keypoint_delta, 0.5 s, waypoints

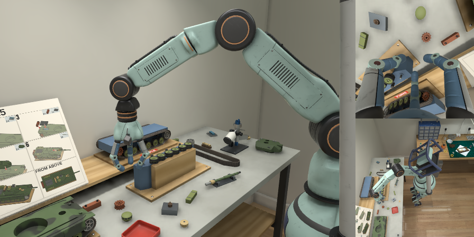R -152 401 835, 1 100 0, -93 1 37, 44, tips 0 -30 146, 26 15 146, -26 15 147. Base. Camera 530, 0 28 96, 100 0 0

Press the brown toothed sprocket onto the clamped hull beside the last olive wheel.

R467556462485501487511499513t500501499i500500500m500500500 B500500500
